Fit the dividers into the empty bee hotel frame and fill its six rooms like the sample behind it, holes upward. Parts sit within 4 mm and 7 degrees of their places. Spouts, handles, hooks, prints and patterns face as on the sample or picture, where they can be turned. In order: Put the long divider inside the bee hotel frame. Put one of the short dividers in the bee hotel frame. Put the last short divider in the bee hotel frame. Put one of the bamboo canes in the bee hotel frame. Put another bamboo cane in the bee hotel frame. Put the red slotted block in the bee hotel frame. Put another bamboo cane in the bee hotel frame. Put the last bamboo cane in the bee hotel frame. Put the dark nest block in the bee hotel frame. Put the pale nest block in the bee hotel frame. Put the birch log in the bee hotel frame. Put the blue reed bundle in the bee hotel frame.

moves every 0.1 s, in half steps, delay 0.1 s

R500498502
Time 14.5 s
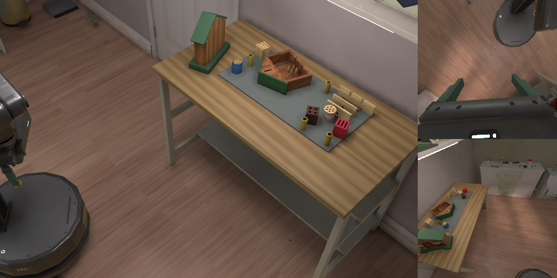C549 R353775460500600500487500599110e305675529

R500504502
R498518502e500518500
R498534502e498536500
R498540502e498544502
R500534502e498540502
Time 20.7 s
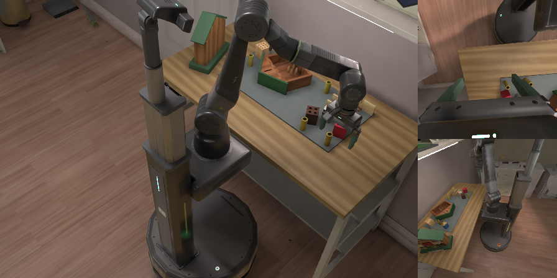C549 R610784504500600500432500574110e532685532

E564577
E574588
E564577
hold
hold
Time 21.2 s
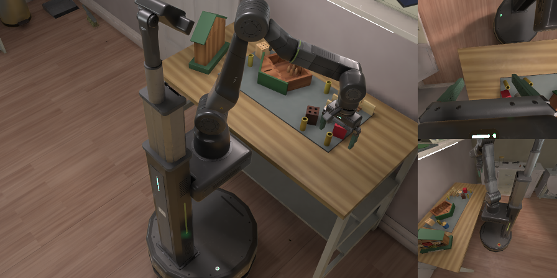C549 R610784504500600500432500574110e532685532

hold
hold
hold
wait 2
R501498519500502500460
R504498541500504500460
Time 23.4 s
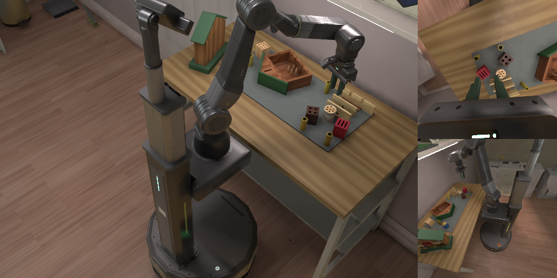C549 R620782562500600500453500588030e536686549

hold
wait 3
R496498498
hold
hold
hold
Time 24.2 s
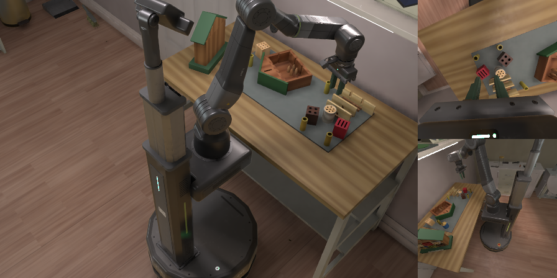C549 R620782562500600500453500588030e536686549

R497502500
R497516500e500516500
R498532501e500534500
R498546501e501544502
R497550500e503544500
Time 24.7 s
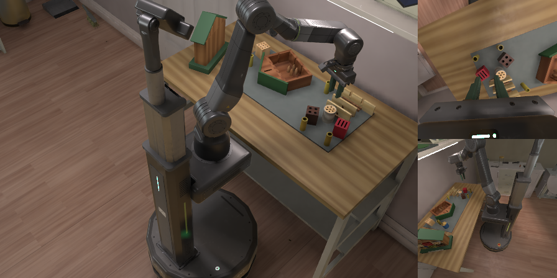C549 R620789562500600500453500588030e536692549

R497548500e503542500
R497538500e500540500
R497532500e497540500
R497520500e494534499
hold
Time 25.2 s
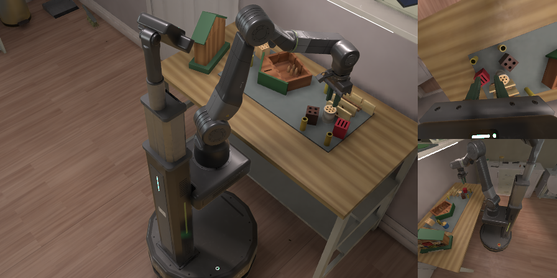C549 R620799562500600500453500588030e536703549

hold
hold
hold
hold
R509506513500506500500
R522512524500512500500
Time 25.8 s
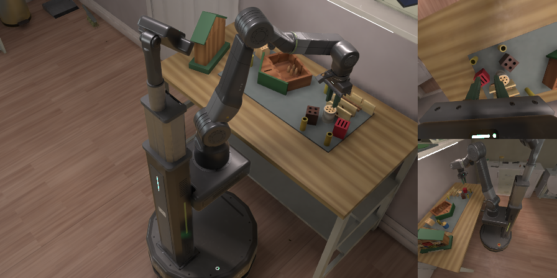C549 R620799562500600500453500588030e536703549

R531518534500522500500
R534520537500530500500
R536520541500536500500
R538520540502538499500
R538520540502538499500
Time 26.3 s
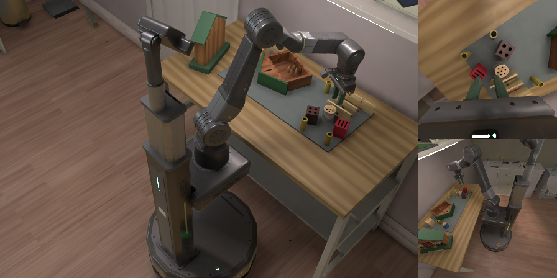C549 R628804570499600499474500597030e545708554

R536520538500536500500
R535520539500536500500
R536520541502538499500
R536520541500538497500
R536520538499536498500
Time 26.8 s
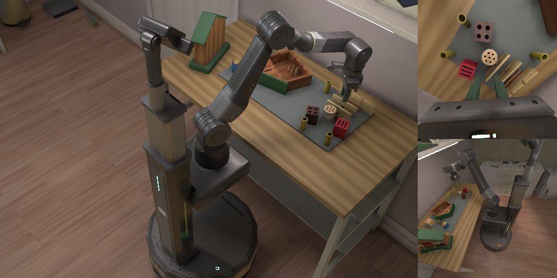C549 R640810582500600500513500599030e558716563

R536520538500536500500
R538520540502538499500
R536520541502538499500
R536520541500536500500
R538520540500536500500
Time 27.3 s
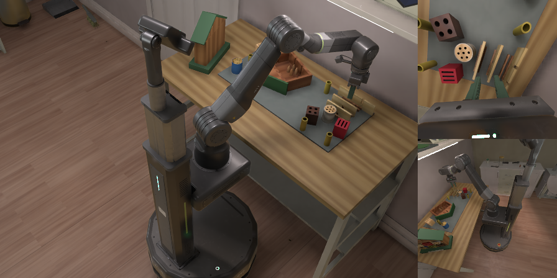C549 R650816593500600500546500589030e568726570

R536520538502536499500
R534518537502536499500
R531516534499532498500
R525514529499522498500
R518510522502512499500
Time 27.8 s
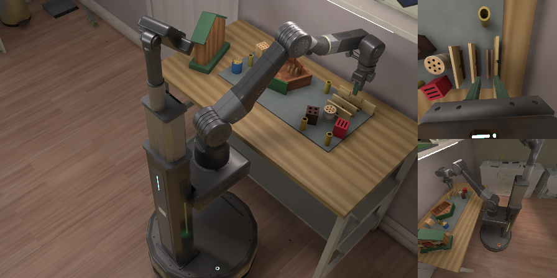C549 R659821602500600500570500571030e575735576

R511504512
R505502507
hold
R498500501
hold
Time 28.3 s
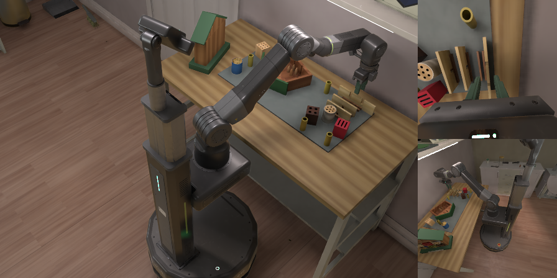C549 R663823606500600500574500567030e577739578

hold
R498512501
R498528501
R498538501
R498540501
R498532501
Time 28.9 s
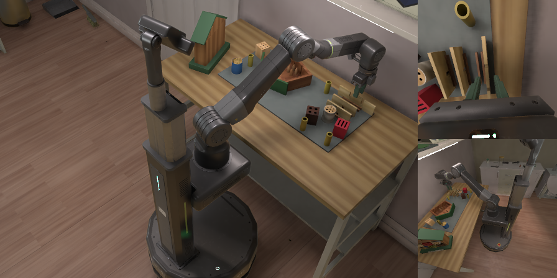C549 R663829606500600500574500567030e579740578

R497522500
R497510500
hold
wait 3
R499498498500500500470
hold
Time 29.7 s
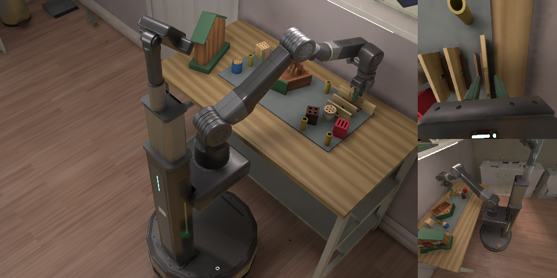C549 R663834606500600500574500567030e580742579

hold
hold
hold
hold
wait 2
R497488500
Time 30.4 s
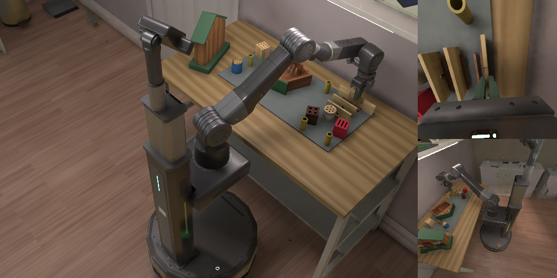C549 R663834606500600500574500567007e580742579

R497468500
R495442503
R490418507500502500500
R473412517500506500500
R450424533500510500500
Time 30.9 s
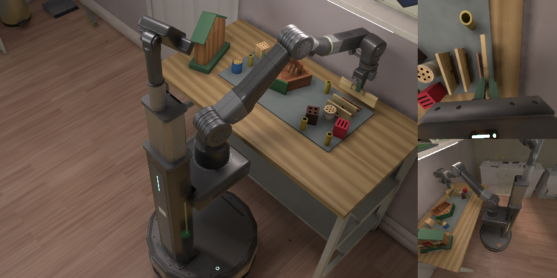C549 R662820607500600501575500566006e577738578

R430448547498512501500
R419472555498512501500
R412490559500512500500
R410496560500512500500
R409498559500512500500
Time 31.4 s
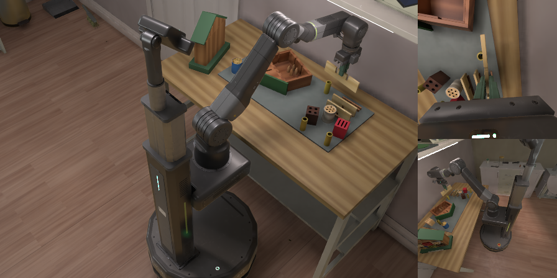C549 R642811621500600500582500558006e563727581

R411500558500512500500
R411498558500512500500
R412498559500512500500
R412498559501512502500
R411498558501512502500
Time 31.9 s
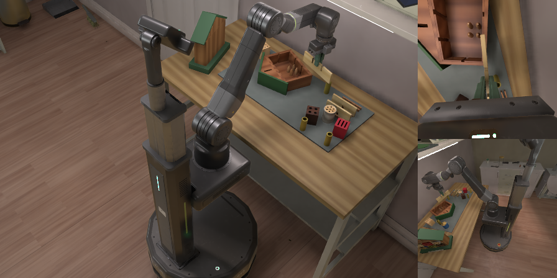C549 R618811637500600499588500548006e549721585

R413500556500512500500
R413500556500512500500
R422506552502510499500
R437516542503508500500
R458522527501506502500
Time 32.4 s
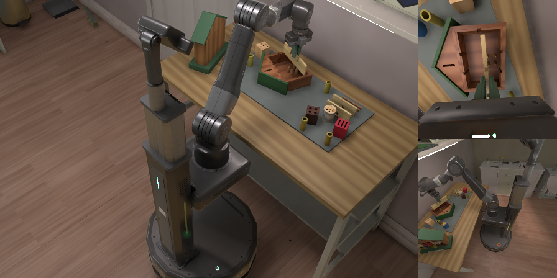C549 R595812652501600500592499539006e537718590

R479522512
R492514503
R499504498
hold
hold
hold
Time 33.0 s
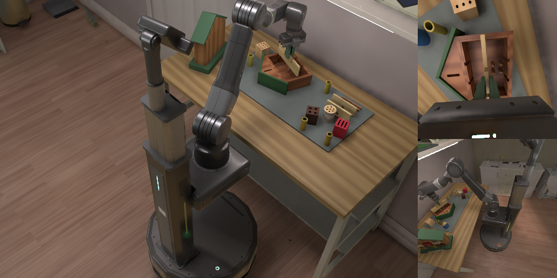C549 R591816655500600500593500537006e536719592

hold
R500498497
hold
R500498497
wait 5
R499500498
R499502498
R500504500
R500506500
R499508498
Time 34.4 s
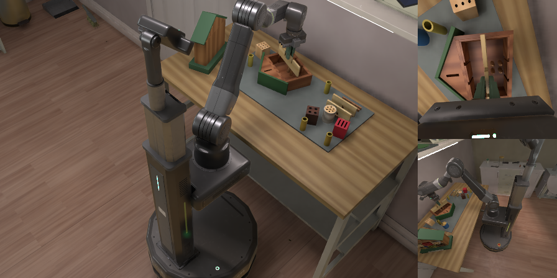C549 R592817655500600500593500537006e536719593

R498510497
R499508498
hold
hold
hold
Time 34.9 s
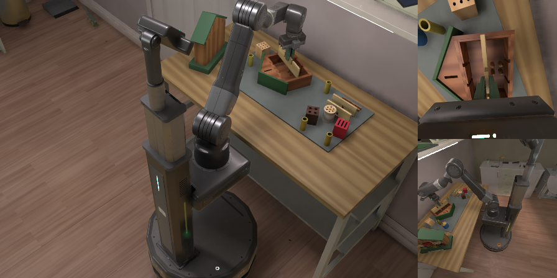C549 R592819655500600500593500537006e536720593

R499514498
R499530498
R499540498
R499542498
R499540498
R498536497
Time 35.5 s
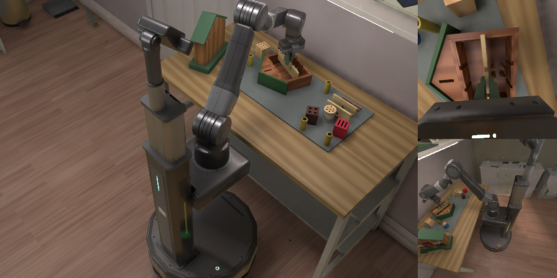C549 R592826655500600500593500537006e538722596

R498530497
R499522498
hold
hold
R499504498
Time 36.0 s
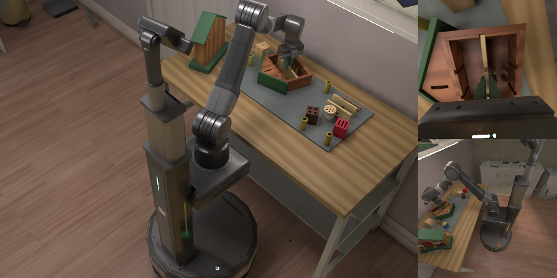C549 R592832655500600500593500537006e539723598

R499500498
hold
hold
R499500498499500498513
hold
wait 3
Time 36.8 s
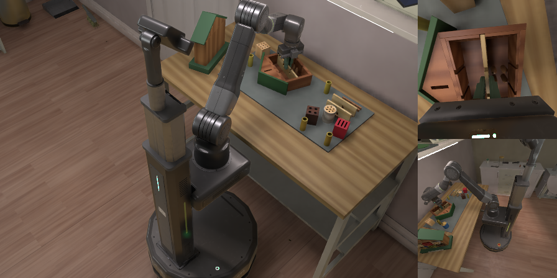C549 R592832655500600500593500537018e539723597

hold
R500488497
R500468497
R509452489500498500500
R524442471500494500500
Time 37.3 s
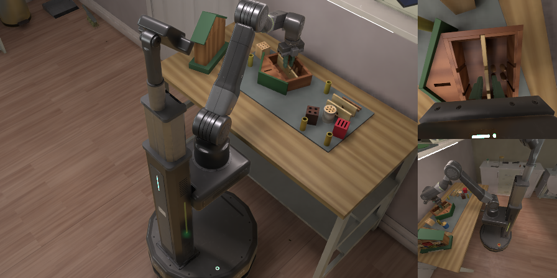C549 R592826655500600500593500537019e538721595

R544454452501492502508
R560476436501488502500
R570496426500486500500
R573502422499484498500
R573502422500484500500
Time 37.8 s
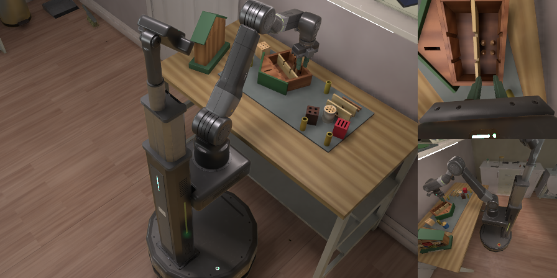C549 R606821640500600500589500546027e543719588

R571504423500484500500
R572504425500486500500
R572502425499486498500
R572502425499484498500
R571502423500484500500
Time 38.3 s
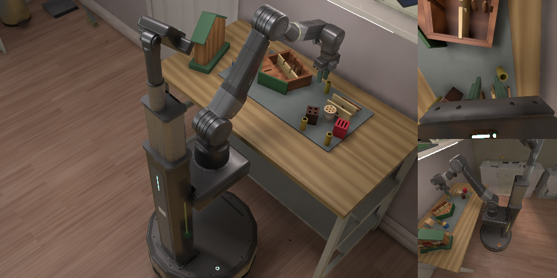C549 R628822618500600500580500560027e555721579

R567502429500486500500
R560502436499488498500
R548502449499490498500
R532500465
R518500480
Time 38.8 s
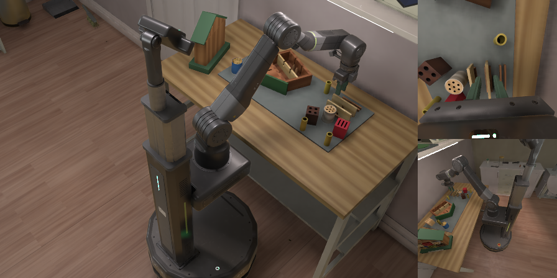C549 R643823603500600500574500568027e563724574

R508500490
R504498495
R500498497
hold
hold
hold
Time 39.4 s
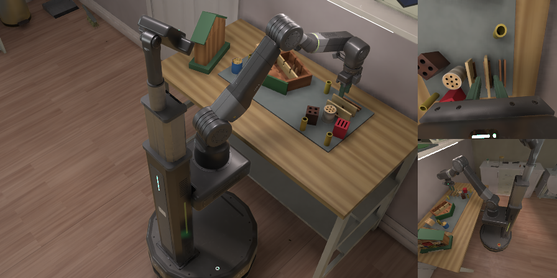C549 R645823601500600500574500568027e565725573

hold
hold
R496498501
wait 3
R497514500
R496528501
R496538501
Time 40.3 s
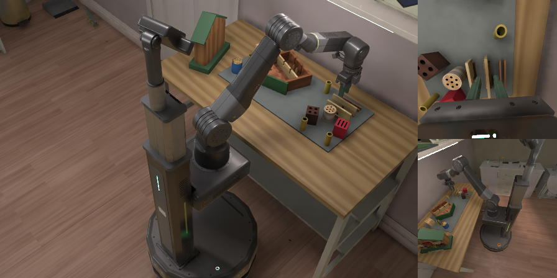C549 R644824601500600500574500568027e565725574

R497538500
R497532500
R499522498
R497510500
hold
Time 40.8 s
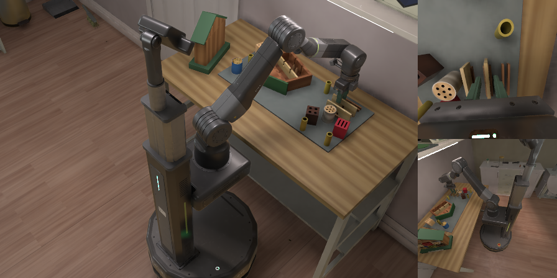C549 R644833601500600500574500568027e568728575

hold
hold
R499498498500500500472
hold
hold
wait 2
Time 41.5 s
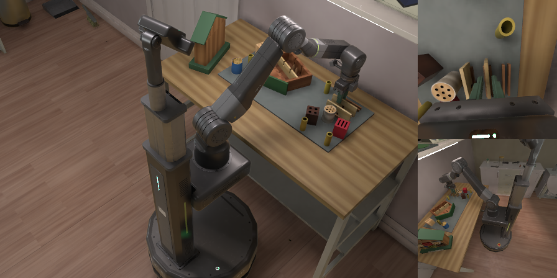C549 R644833601500600500574500568007e568728575

hold
R498488501
R497470500
R496444501500498500500
R491420504500494500500
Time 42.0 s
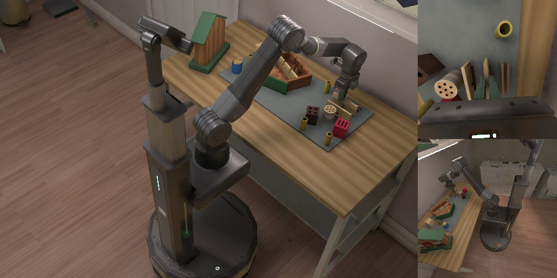C549 R644829601500600500574500568007e567727575

R480416514500484500500
R468428525500472500500
R456450535500466500500
R447470542500464500500
R442486546500462500500
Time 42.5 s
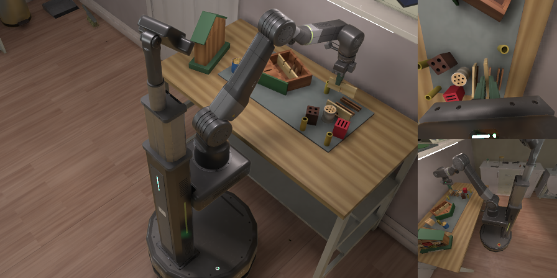C549 R635811609500600500554500584006e556719574

R441494549500462500500
R441498549500464500500
R440498547500464500500
R440498547501464502500
R440498547501464502500
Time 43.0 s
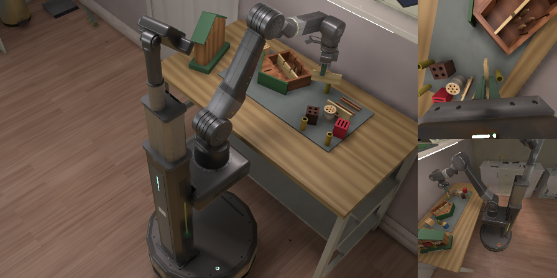C549 R621811621501600500526500597006e548716577

R441498549500464500500
R440498547500464500500
R440500547500464500500
R440500547500464500500
R440500547500464500500
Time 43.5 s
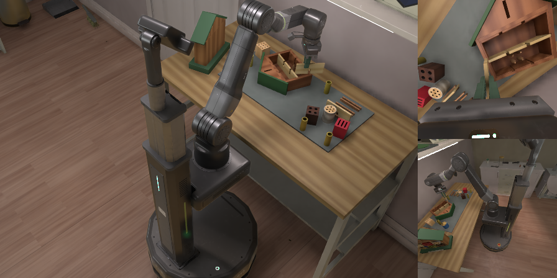C549 R605811634501600500492500600006e540714580

R442500546501464502500
R447506542501468502500
R455514537500476500500
R468520525500484500500
R484522511
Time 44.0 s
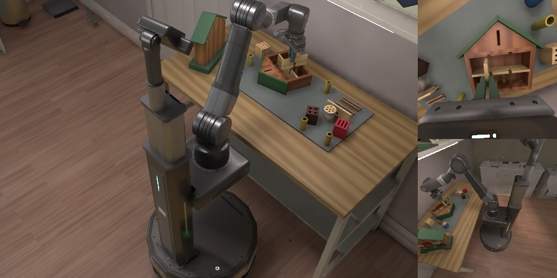C549 R591813646500600499464501593006e534714585

R494516502
R499506498
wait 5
R500498497
hold
hold
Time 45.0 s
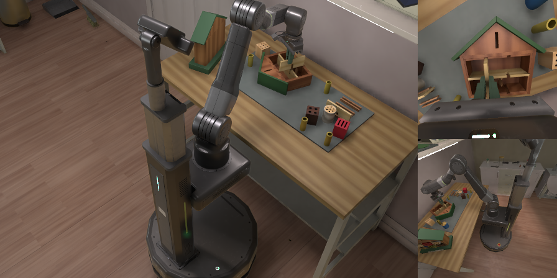C549 R590816646500600500463500593006e534715587

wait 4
R499500498
R499504498
R499506498
R499508498
R499508498
R499508498
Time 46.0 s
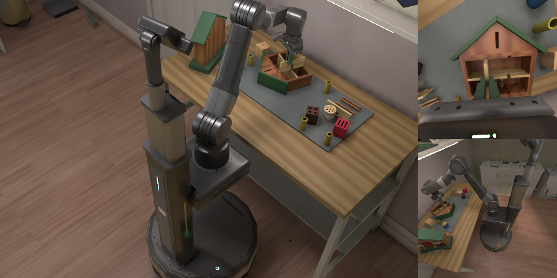C549 R590818646500600500463500593006e534715587

R499506498
R499504498
hold
hold
hold
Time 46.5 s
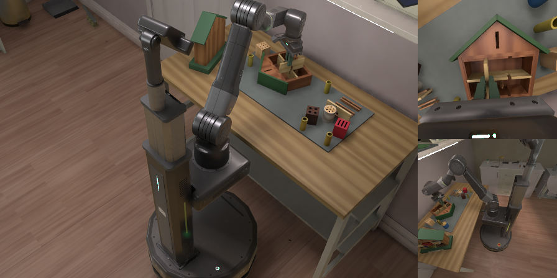C549 R590819646500600500463500593006e534715588

R499514498
R499528498
R499538498
R499540498
R499540498
R499536498
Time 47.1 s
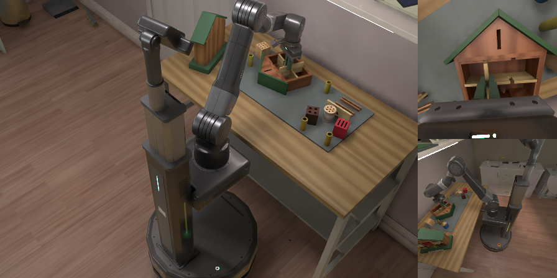C549 R590826646500600500463500593006e536717590

R499530498
R499520498
R499510498
R499508498
hold
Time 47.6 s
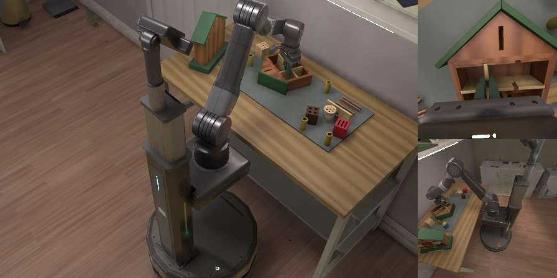C549 R590831646500600500463500593006e537719592

hold
R500504497
R500502497
R499500498
hold
hold
R499500498500500500513
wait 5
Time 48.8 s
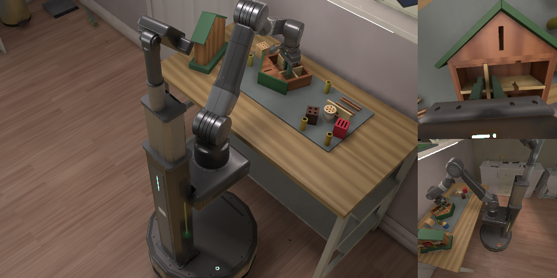C549 R590832646500600499463501593019e537719592

R500488497
R500468497
R508450490500506500500
R520444473500514500500
R533458457500524500496
R541478447502532499500
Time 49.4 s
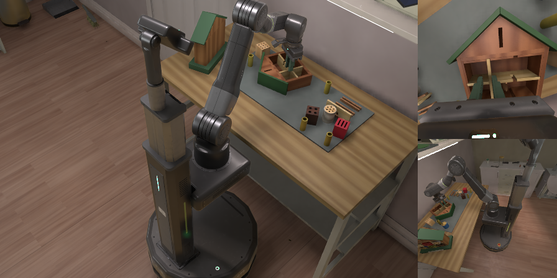C549 R593822643500600500469500595019e537715586

R546496443500536500500
R547500442500536500500
R546502443500538500500
R546502443500538500500
R546502443500536500500
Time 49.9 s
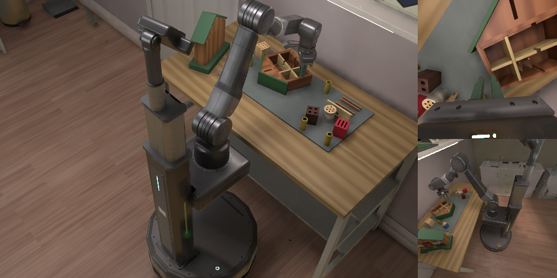C549 R604821629500600500499500600015e541714581

R546502443500536500500
R545502442500538500500
R546502443499538498500
R546502443499536498500
R546502443500536500500
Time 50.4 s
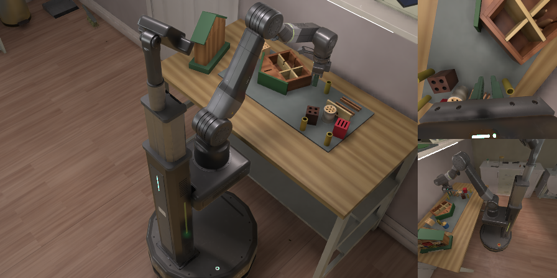C549 R618822613500600500537500593015e549715575

R546502443500538500500
R546502443500538500500
R543502446499536498500
R540500450499532498500
R535500459500524500500
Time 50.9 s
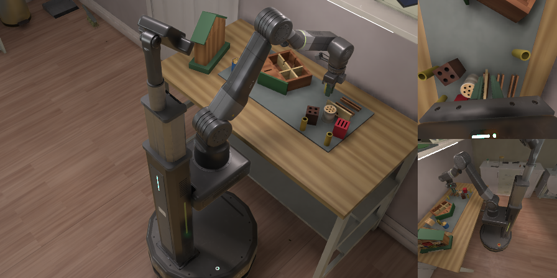C549 R630823599500600500564500577015e555717570

R524500468500514500500
R515500480499506498500
R508498487
hold
R500498497500500500500
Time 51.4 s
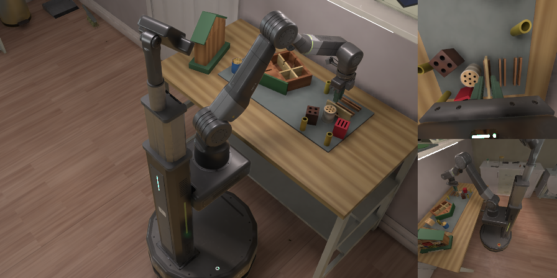C549 R636823591500600500573500568015e559718568

hold
hold
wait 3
R496500501
hold
hold
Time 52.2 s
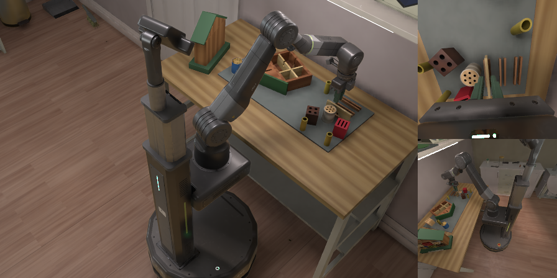C549 R636823591500600500573500568015e559719568

hold
R497512500
R496526501
R496538501
R496540501
R497534500
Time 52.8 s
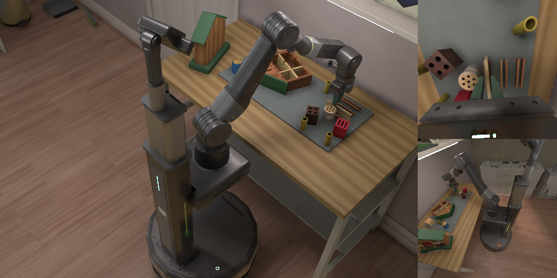C549 R636828592500600500573500568015e561720569

R498522501
hold
R497502500
hold
hold
